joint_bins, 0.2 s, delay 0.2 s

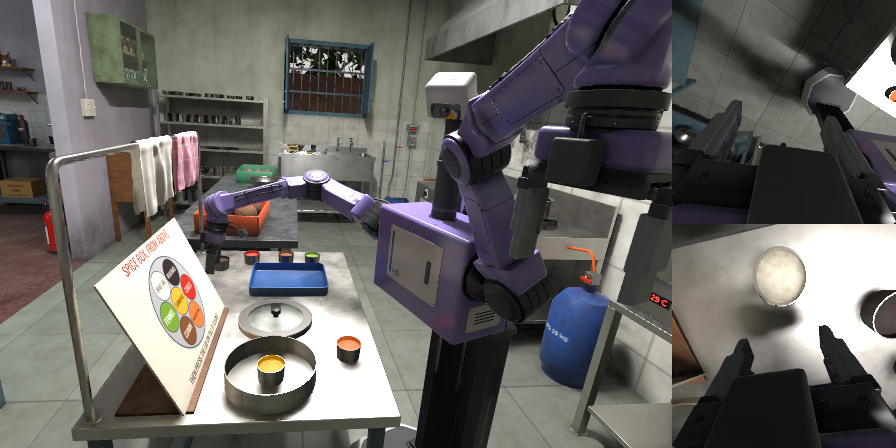R joints 133 68 35 82 -52 -86 50, 533 -519 74, 13 -4 -99, -34 -94 0, 78. L joints 155 -14 -77 76 83 -140 -11, 340 479 453, 0 0 -100, 0 -100 0, 94. Torso joints 635. Base. Camera 683 663 573, -43 -86 -28, -90 44 6

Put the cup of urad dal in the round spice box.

114 116 132 107 138 131 117 213 128 128 128 128 128 128 128 255 128 128 128 128
